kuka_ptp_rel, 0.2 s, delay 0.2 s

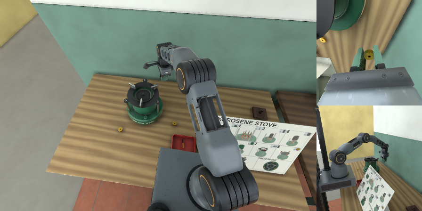R joints -24 60 60 0 60 -90, 607 241 170, 0 -1 -100, 91 41 0, 23. Torso joints 587. Base. Head 9 58. Camera 7 177 820, 52 8 -85, 16 -99 0

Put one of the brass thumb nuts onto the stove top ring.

PTP_REL {A1 -3.12, A2 -0.68, A3 -1.39, A4 -0.10, A5 2.18, A6 -17.89}
GRIP(0.0)
